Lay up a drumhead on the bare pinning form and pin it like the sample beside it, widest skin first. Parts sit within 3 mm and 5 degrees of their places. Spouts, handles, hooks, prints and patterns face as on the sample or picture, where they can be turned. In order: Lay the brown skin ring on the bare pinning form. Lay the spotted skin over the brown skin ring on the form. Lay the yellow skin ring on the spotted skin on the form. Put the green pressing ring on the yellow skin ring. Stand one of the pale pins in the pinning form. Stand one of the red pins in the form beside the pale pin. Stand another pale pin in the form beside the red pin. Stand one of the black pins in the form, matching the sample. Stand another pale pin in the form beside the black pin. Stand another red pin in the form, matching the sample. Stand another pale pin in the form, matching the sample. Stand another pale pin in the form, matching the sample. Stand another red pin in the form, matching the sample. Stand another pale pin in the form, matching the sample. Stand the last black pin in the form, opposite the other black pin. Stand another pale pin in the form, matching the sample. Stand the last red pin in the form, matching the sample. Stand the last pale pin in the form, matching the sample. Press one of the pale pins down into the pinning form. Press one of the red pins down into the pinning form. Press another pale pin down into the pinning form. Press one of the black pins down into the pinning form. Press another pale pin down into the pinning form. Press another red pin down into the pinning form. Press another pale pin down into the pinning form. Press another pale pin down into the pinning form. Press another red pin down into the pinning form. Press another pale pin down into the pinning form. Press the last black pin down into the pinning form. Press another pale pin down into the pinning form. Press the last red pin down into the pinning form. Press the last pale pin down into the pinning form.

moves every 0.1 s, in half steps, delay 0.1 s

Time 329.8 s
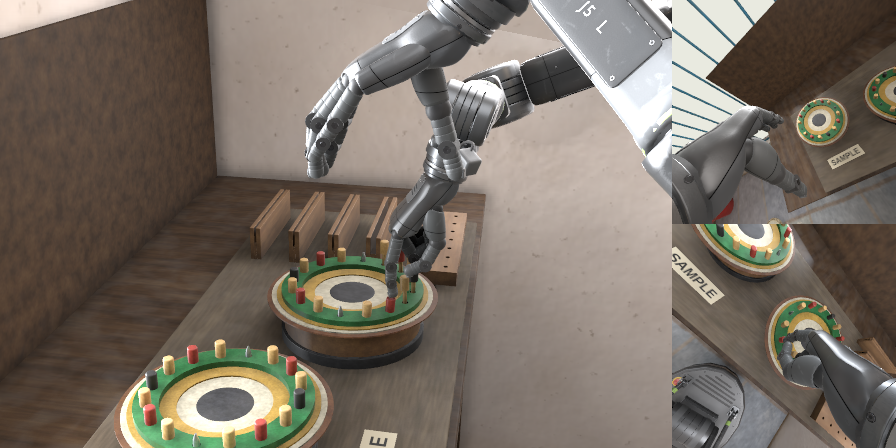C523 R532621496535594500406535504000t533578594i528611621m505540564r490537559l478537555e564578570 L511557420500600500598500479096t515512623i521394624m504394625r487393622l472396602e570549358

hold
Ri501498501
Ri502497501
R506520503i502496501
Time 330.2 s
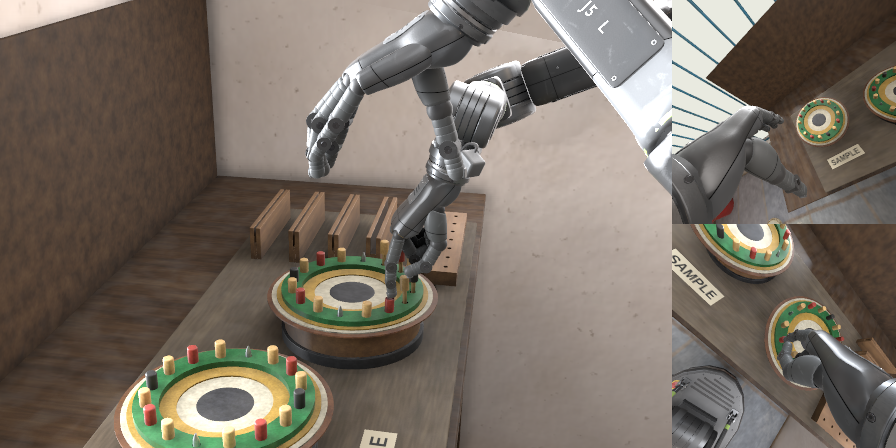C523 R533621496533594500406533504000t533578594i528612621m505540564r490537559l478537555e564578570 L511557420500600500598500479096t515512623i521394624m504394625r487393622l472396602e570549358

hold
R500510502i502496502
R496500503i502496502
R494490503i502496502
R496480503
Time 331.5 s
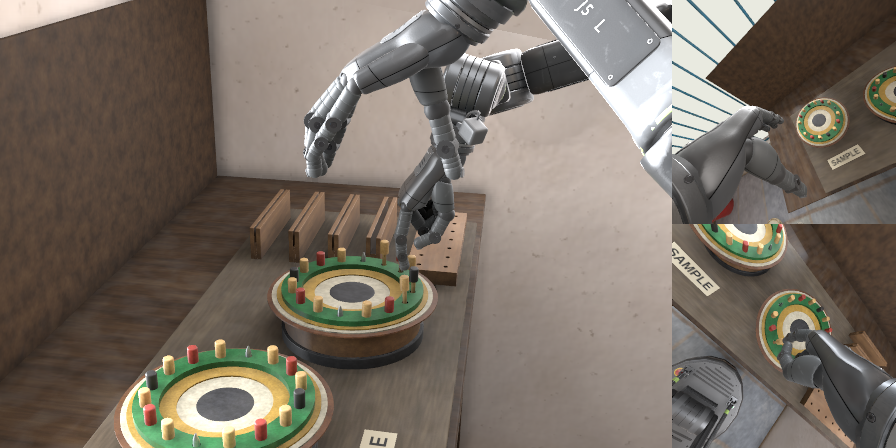C523 R537614503538592501408538504000t533578594i529609621m505540564r490537559l478537555e566575576 L510557420500600500598500479096t515512623i521394624m504394625r487393622l472396602e570549358

R508522499
R512522498
R516528498
R516534498
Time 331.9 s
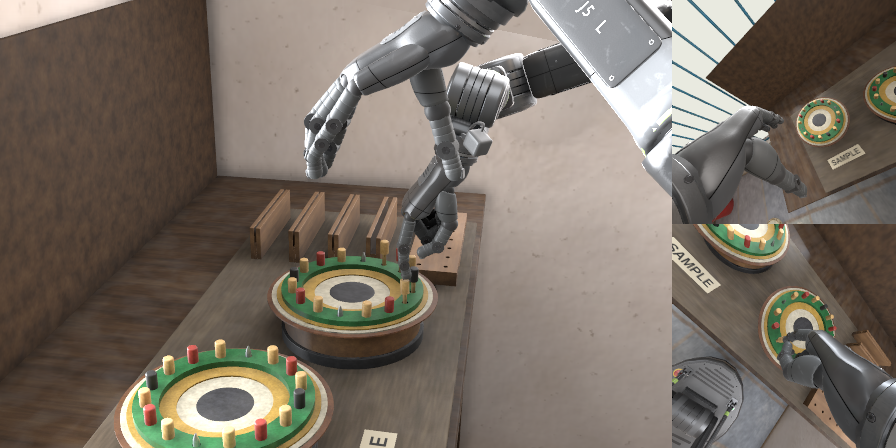C523 R538618502537593500407537504000t533578594i529611620m505540564r490537559l478537555e567577576 L510557420500600500598500479096t515512623i521394624m504394625r487393622l472396602e570549358

R514538498
R508534501i500498501
R506524501i500498502
R508522503i501498502
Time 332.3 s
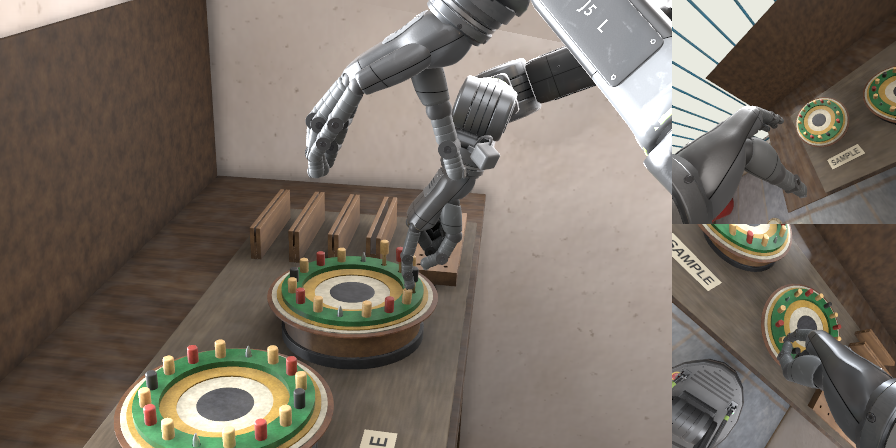C523 R539621501534594500406534504000t533578594i528610621m505540564r490537559l478537555e568579576 L511557420500600500598500479096t515512623i521394624m504394625r487393622l472396602e570549358

hold
Ri502499500
Ri502500500
hold
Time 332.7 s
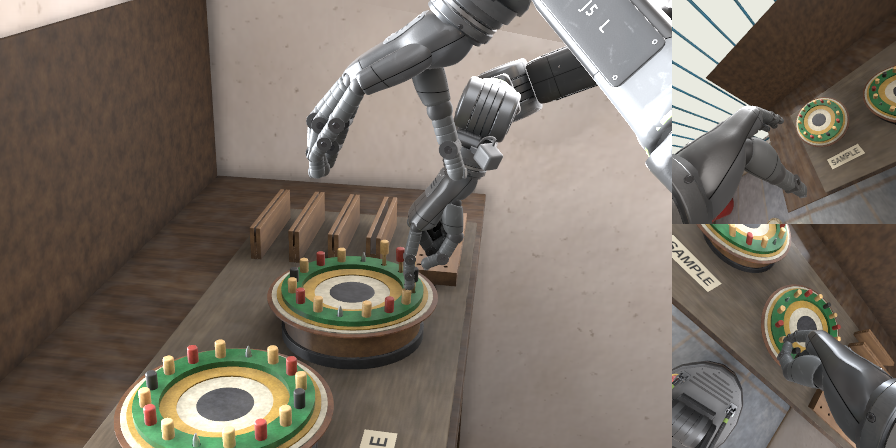C523 R539621502533594500406533504000t533578594i528611621m505540564r490537559l478537555e568579577 L511557420500600500598500479096t515512623i521394624m504394625r487393622l472396602e570549358

R504520501i502498501
R500520502i502496501
R496516503
R496506503i503497500
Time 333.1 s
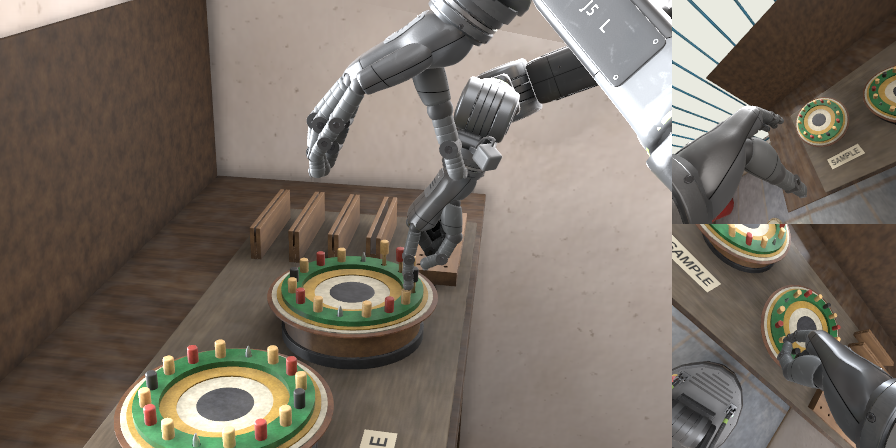C523 R538621502533594500406533504000t533578594i528610622m505540564r490537559l478537555e568579576 L511557420500600500598500479096t515512623i521394624m504394625r487393622l472396602e570549358

R496496503
R496486503
R496472503
R501462508i499501500
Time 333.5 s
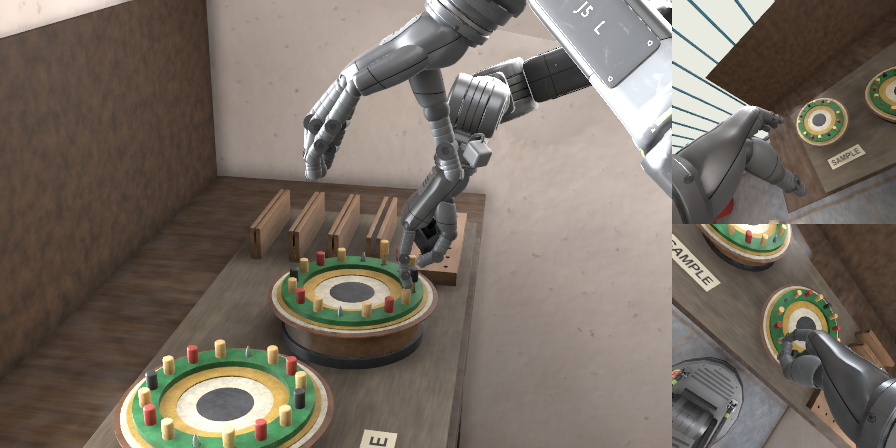C523 R537619502538593501407538504000t533578594i531608622m505540564r490537559l478537555e567577575 L510557420500600500598500479096t515512623i521394624m504394625r487393622l472396602e570549358

R510466517i498502500
R516476530
R519486532
R516494528
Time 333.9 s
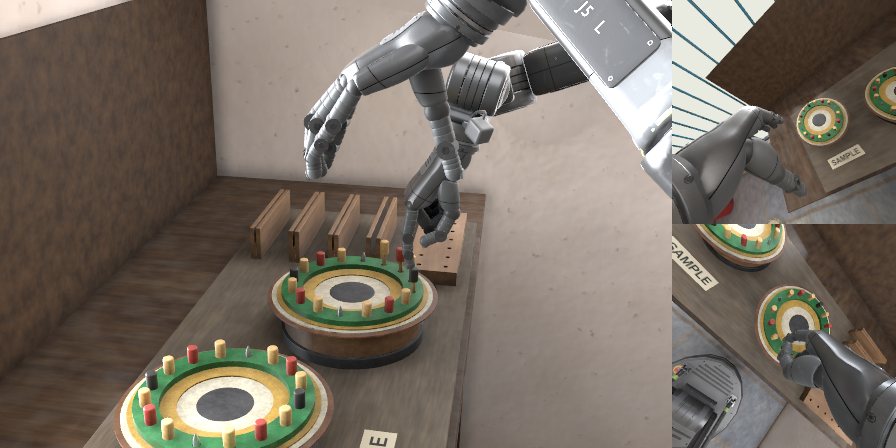C523 R539613506538592501408538504000t533578594i529610621m505540564r490537559l478537555e568575580 L510557420500600500598500479096t515512623i521394624m504394625r487393622l472396602e570549358

R510504517
R505514507
R505520503
R509522505
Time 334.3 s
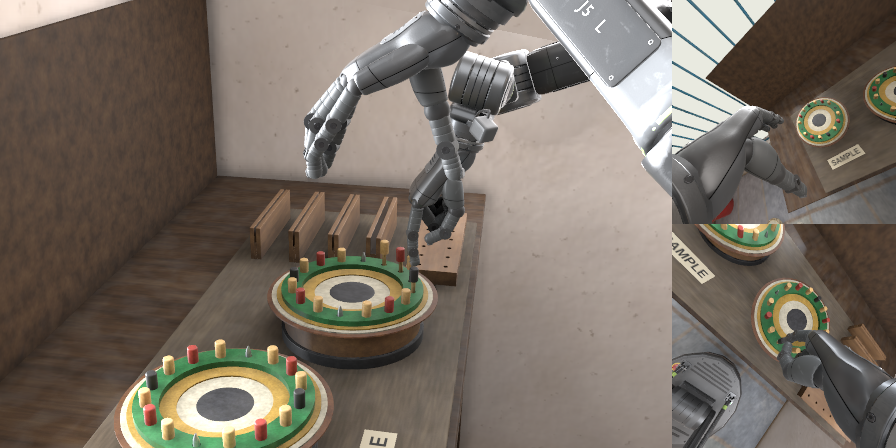C523 R541616508538592501408538504000t533578594i529610621m505540564r490537559l478537555e570576582 L510557420500600500598500479096t515512623i521394624m504394625r487393622l472396602e570549358

R513526506e509506507
R513532508
R511536507
R511536505i500497501
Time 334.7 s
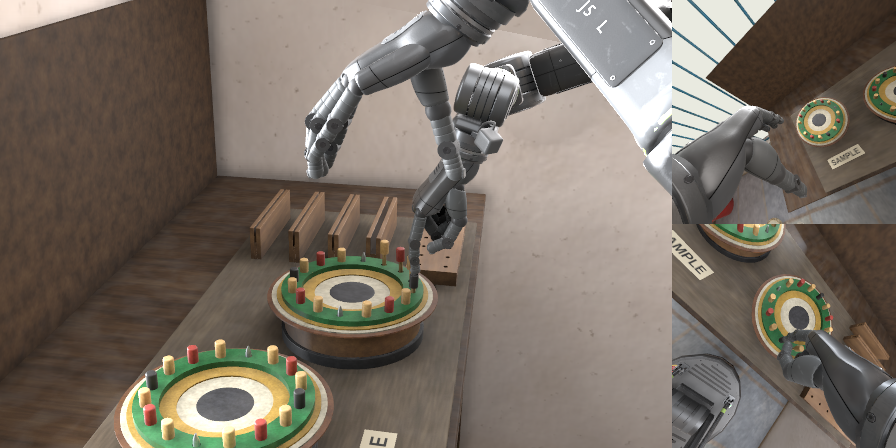C523 R542620509536593500407536504000t533578594i529612621m505540564r490537559l478537555e572577583 L510557420500600500598500479096t515512623i521394624m504394625r487393622l472396602e570549358

R508530503
Ri501496501
Ri501495501
Ri501495502
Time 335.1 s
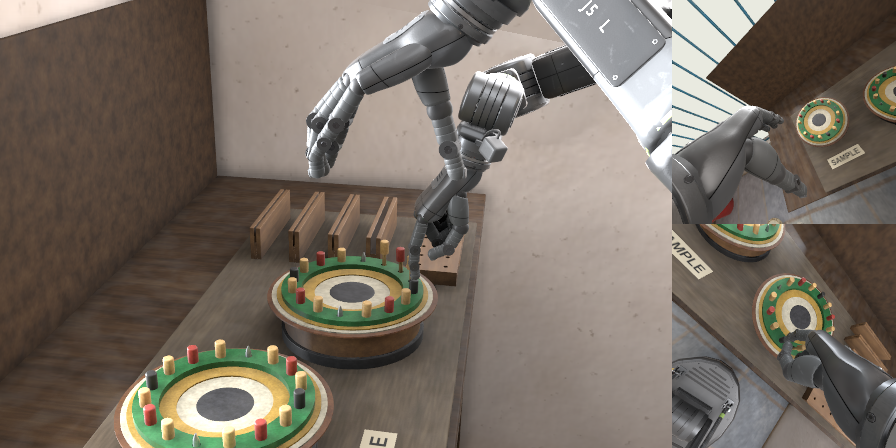C523 R542622509534594500406534504000t533578594i528612620m505540564r490537559l478537555e573578584 L511557420500600500598500479096t515512623i521394624m504394625r487393622l472396602e570549358

hold
Ri502495502
R503510504i502494502
R499500504
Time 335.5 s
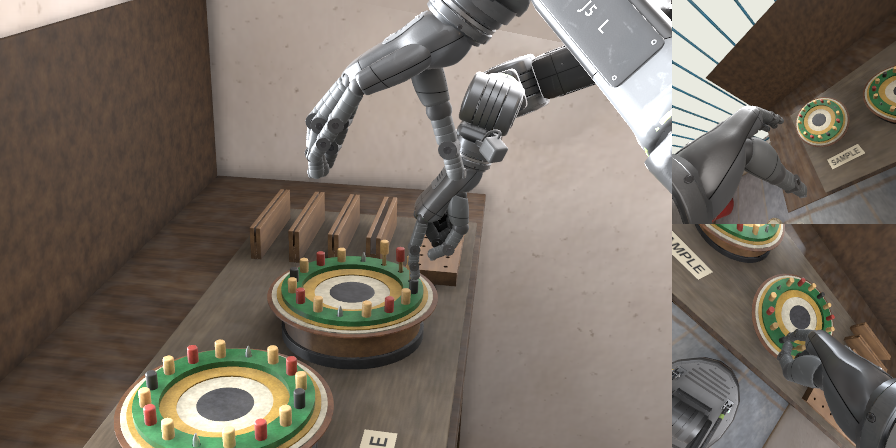C523 R542621509534594500406534504000t533578594i529612620m505540564r490537559l478537555e573578584 L511557420500600500598500479096t515512623i521394624m504394625r487393622l472396602e570549358

R494490503i501494503
R494478503i500494503
R497468506i499499501
R500464514i499503499
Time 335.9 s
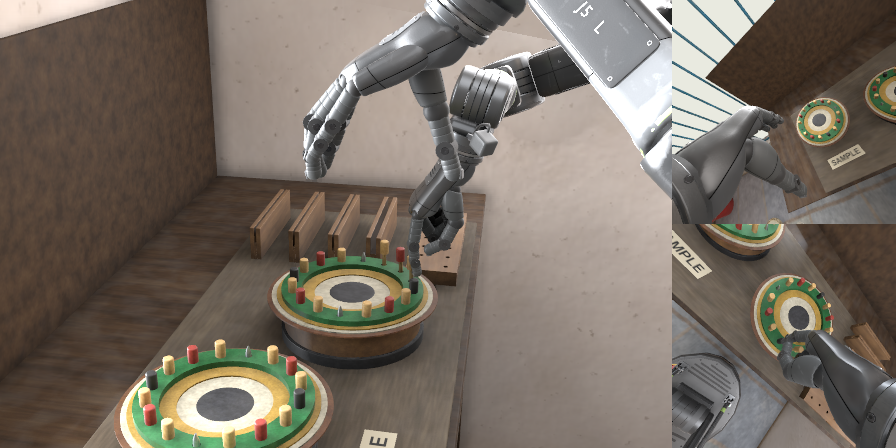C523 R541618510538592501408538504000t533578594i530606623m505540564r490537559l478537555e571576583 L510557420500600500598500479096t515512623i521394624m504394625r487393622l472396602e570549358

R502468530
R502478544
R502492544i500502499
R502500532
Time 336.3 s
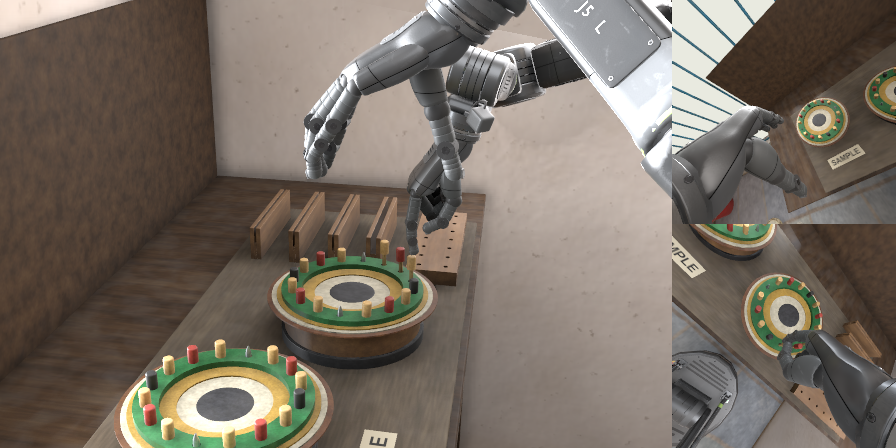C523 R541613517538592501408538504000t533578594i529609622m505540564r490537559l478537555e574573589 L510557420500600500598500479096t515512623i521394624m504394625r487393622l472396602e570549358

R502510516
R501516506
R506522499
R510524499
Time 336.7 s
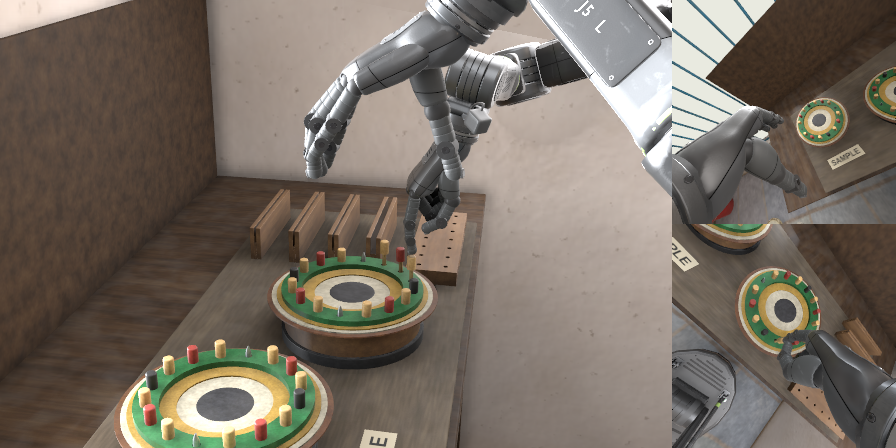C523 R541616519538592501408538504000t533578594i529611621m505540564r490537559l478537555e576574590 L510557420500600500598500479096t515512623i521394624m504394625r487393622l472396602e570549358

R514530498
R514534500i499498501
R512536500
R510534501i500496502e504508499
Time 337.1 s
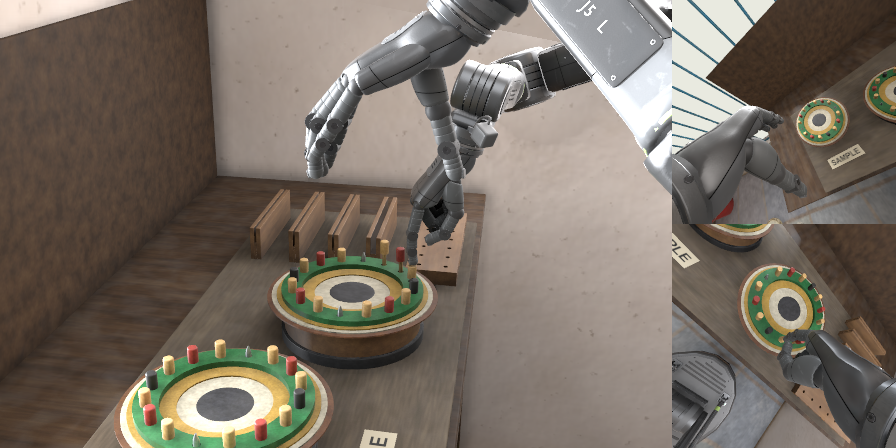C523 R542621518536593500407536504000t533578594i529612620m505540564r490537559l478537555e578577590 L510557420500600500598500479096t515512623i521394624m504394625r487393622l472396602e570549358

Ri500496501
R508522503i501495502
hold
Ri501494502
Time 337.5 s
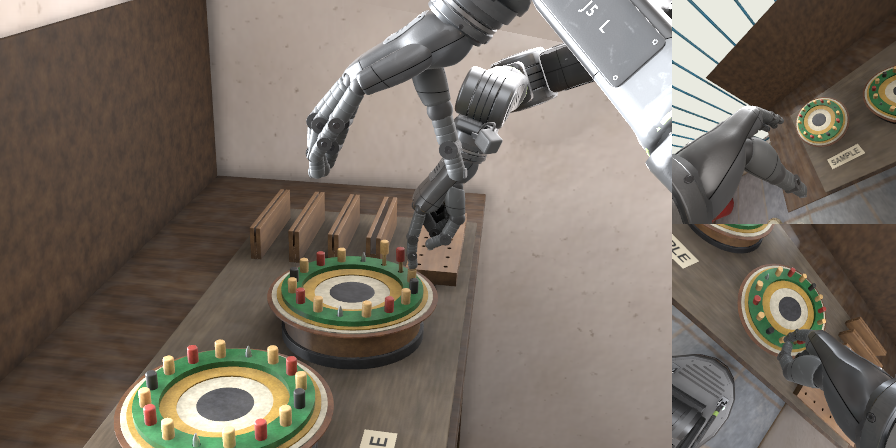C523 R542621518533594500406533504000t533578594i528612621m505540564r490537559l478537555e578577591 L511557420500600500598500479096t515512623i521394624m504394625r487393622l472396602e570549358

R508520503i501494502
R506514503i501494502
R500506502i501493502
R496496503i501493503
R496484503
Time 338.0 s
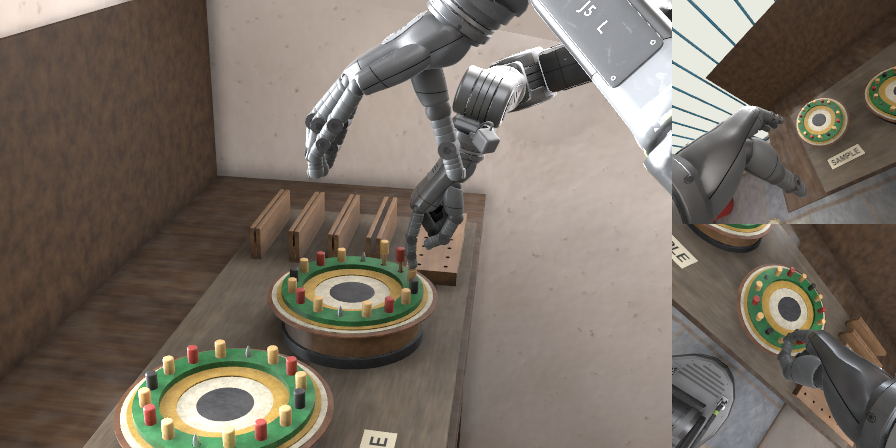C523 R541621518536593500407536504000t533578594i529609621m505540564r490537559l478537555e578576590 L510557420500600500598500479096t515512623i521394624m504394625r487393622l472396602e570549358

R495472505i500495502
R495464509i500501499
R495466519i500504498
R488474532i500505498
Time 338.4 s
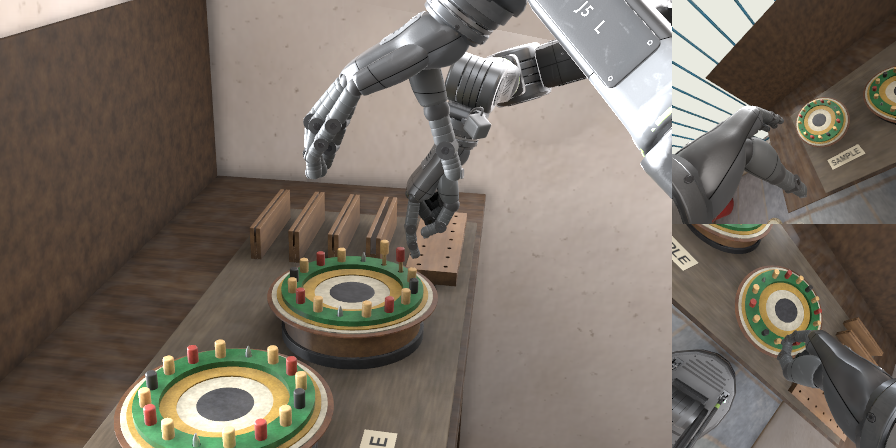C523 R540615520538592501408538504000t533578594i529606622m505540564r490537559l478537555e576573591 L510557420500600500598500479096t515512623i521394624m504394625r487393622l472396602e570549358

R485486538
R487496534
R491506523
R497514510
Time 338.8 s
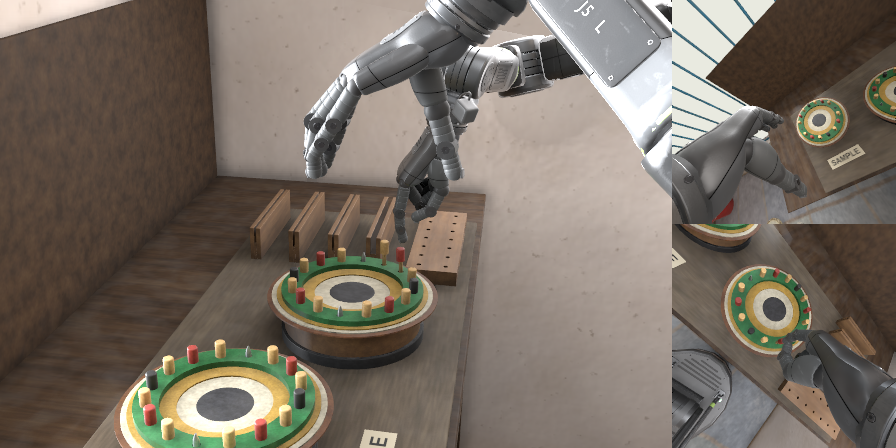C523 R537614526539592501408538504000t533578594i529609621m505540564r490537559l478537555e579571594 L510557420500600500598500479096t515512623i521394624m504394625r487393622l472396602e570549358

R504520501
R510522499
R514524500
R516532502
